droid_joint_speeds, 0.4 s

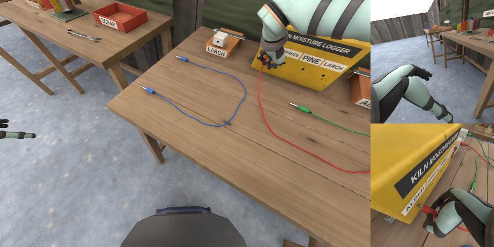R joints 123 62 -107 79 -124 101 -36, 690 -312 54, 58 5 -82, -47 -80 -38, 2, tips 15 28 90, 15 49 92, 6 37 54. L joints -65 86 74 144 62 -75 156, 426 431 51, 54 -21 -81, -39 -92 -3, 81, tips 13 10 103, 18 -89 104, 3 -89 105. Torso joints 100. Base. Camera 248 -1 357, 52 -3 -85, -3 -100 1

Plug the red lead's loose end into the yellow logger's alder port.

[-0.05, -0.06, 0.01, -0.22, 0.04, -0.05, -0.12, 1.00, 0.000, 0.000, 0.000, 0.000, 0.000, 0.000, 0.000, 0.000, 0.000, 0.00, 0.02, 0.00, -0.01, 0.01, -0.01, 0.01, 0.00, 0.000, 0.000, 0.000, 0.000, 0.000, 0.000, 0.000, 0.000, 0.000, 0.000, -0.001, 0.000, 0.001]
